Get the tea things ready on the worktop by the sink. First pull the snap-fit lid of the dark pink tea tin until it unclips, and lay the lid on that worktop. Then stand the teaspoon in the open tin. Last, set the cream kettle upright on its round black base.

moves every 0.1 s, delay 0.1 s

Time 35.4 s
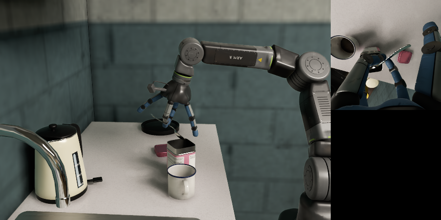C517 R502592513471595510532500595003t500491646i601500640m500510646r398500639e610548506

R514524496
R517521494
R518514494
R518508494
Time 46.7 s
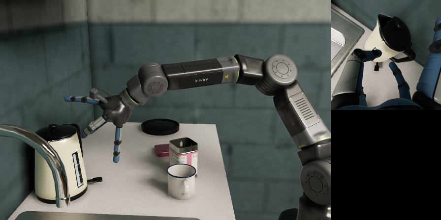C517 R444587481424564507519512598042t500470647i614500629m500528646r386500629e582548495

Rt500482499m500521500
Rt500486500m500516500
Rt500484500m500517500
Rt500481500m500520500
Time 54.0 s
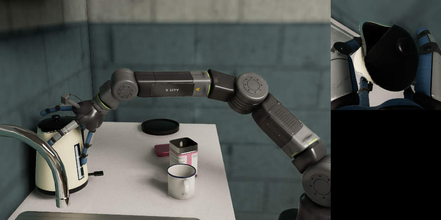C517 R425592485424564507519512597118t500434647i590500645m497568647r402500642e564560495

R522494539501508500500e521488509
R525493545501509500500e524487510
R527493549501509500500t499527497m510460495e525488510
R527493550501509501500e525488509
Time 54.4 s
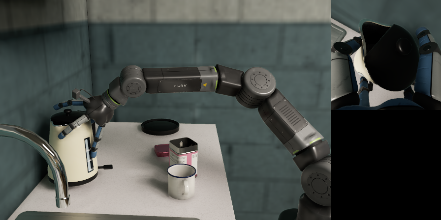C517 R431591497425564514527512596118t500434647i590500645m498568647r402500642e569557497

R527493550501510501500e524489508
R528492550501510500500e522491506
R528492550501510500500e521492506
R528492550501510500500e520493505
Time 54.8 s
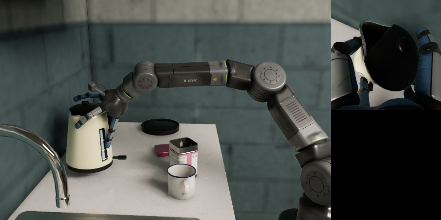C517 R440589516426564522538512592118t500435647i590500645m498568647r402500642e578554501

R527493550501510500500t499527497m511460495e518494505
R527494549501510500500e516496504
R527494549501509500500e515497505
R527494548501509500500e514497504
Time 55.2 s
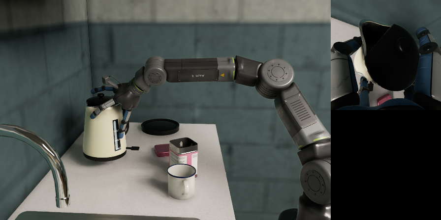C517 R450588534430564531549512586118t500435647i590500645m499568647r402501642e585552503

R526494548501509500500e512499504
R526494548501510500500e510500505
R526495548501510500500e509501505
R526496548501510500500e507502505
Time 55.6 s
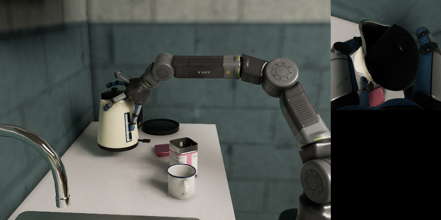C517 R461587554435565540560511579118t500435647i590500645m500568647r403501642e590552506

R525496547501509500500e506503506
R525497546501509500500e504504506
R525497546501509499500e503505507
R525498546501509499500e501506507
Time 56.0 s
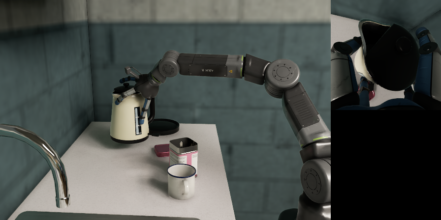C517 R469587571440565547569511572118t500435647i590500645m500568647r403501642e592554509

R525497545502509499500e500507507
R524497545502509499500e499508508
R525498545501509499500e497510508
R525498546501509499500e495511509
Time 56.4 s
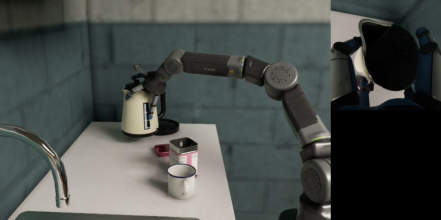C517 R478587588447566554576510564118t500435647i590500645m500568647r403501642e592558512

R524498544501509500500e493512509
R524498545502509499500e491514509
R524497545502509499500e488516509
R523497543502508499500e486518508
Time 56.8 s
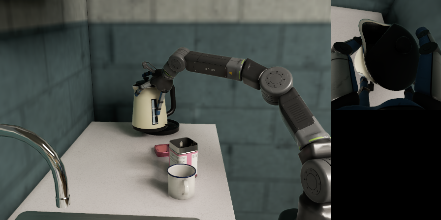C517 R487588605454566559583509555118t500435647i590500645m501568647r403500642e589563516

R522497540501508499500e484519507
R518497533501507499500t499527497m508460495e483518505
R514496524501505500500e485515503
R508496513502503500500e491508501
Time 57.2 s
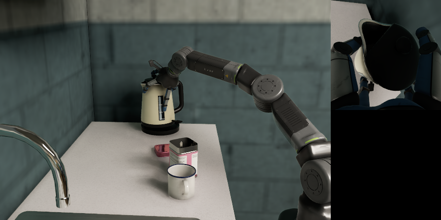C517 R494588619460567563588509547118t500435647i590500645m501568647r403500642e583570519

R504496505e496503500
R501496500e498500499
Re499499499
hold
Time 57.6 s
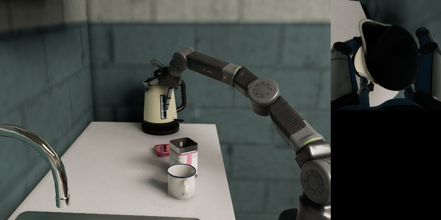C517 R495588621461566564589508546118t500435647i590500645m501568647r403500642e583571519

hold
hold
hold
R501501499500500500500
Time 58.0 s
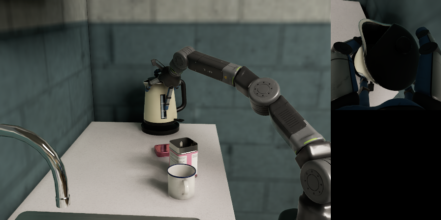C517 R496588621461566564589508546118t500435647i590500645m501568647r403500642e583571519

R502506498
R502509498t499527498m507460496
R502509498
R501507499
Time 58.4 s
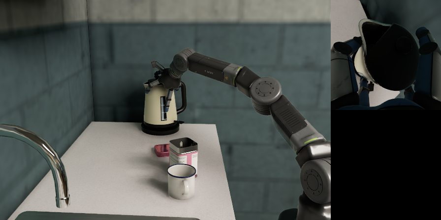C517 R496591621461566563589509545118t500435647i590500645m500568647r403500642e585570520

R500506499
R501503500500500500500
hold
hold
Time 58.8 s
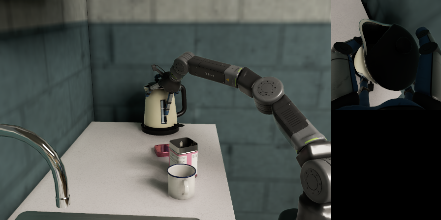C517 R496594621461566563589509545118t500435647i590500645m500568647r403500642e587570520

hold
hold
hold
R500497498
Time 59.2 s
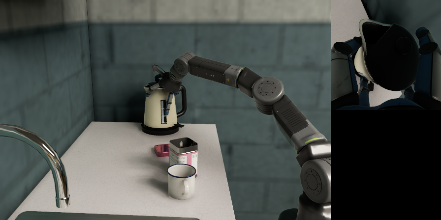C517 R496594621460567563589510545118t500435647i590500645m500568647r403500642e587570521

R500498498501500499500
Re498498497
hold
hold
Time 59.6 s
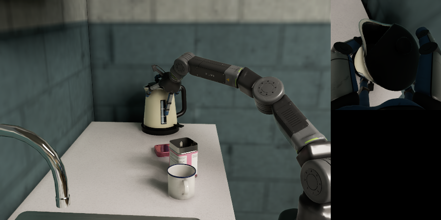C517 R496594621460566563589510545118t500435647i590500645m500568647r403500642e587570520

hold
R499500500500500500500t499514500m503479500r500500501
Rt500501500m500500501r499500500
Rt500499500m500501500r501500500
